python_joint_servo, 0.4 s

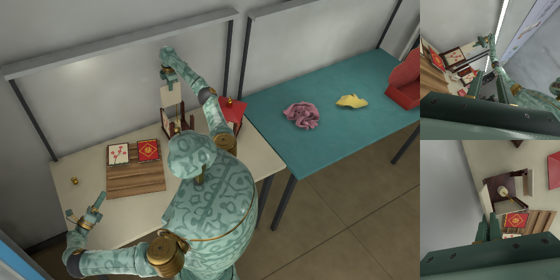R joints 89 58 -52 49 123 -145 -9, 494 -587 300, 0 0 -100, -79 61 1, 3. L joints 78 25 -126 62 -103 -101 -58, 484 52 194, -8 -92 39, -54 37 76, 30. Torso joints 388. Base. Camera -204 544 1445, 24 -60 -77, -91 -41 3
right.servo_j([1.546, 1.007, -0.916, 0.850, 2.150, -2.536, -0.160])
right.gripper.move(0.003)
left.servo_j([1.356, 0.439, -2.192, 1.089, -1.790, -1.770, -1.011])
left.gripper.move(0.030)
torso.move(0.388)
base.move(0.000, 0.000, 0.000)

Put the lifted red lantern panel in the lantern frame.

right.servo_j([1.517, 1.024, -0.910, 0.884, 2.147, -2.509, -0.164])
right.gripper.move(0.000)
left.servo_j([1.357, 0.443, -2.192, 1.094, -1.791, -1.771, -1.013])
